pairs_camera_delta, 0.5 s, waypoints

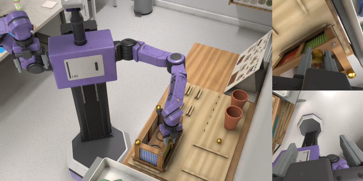R -419 -98 1296, 2 70 72, -98 16 -13, 94. L 156 239 1495, 1 69 72, -93 27 -24, 26. Base. Camera 1454, -1 -70 -72

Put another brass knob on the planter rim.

R: position x=+0 y=+0 z=+0 | L: position x=-34 y=+12 z=-21 rotation rx=-1.3 ry=-43.5 rz=-45.1 grip=-26 | base forward=+0 left=+0 turn_left=-0.1
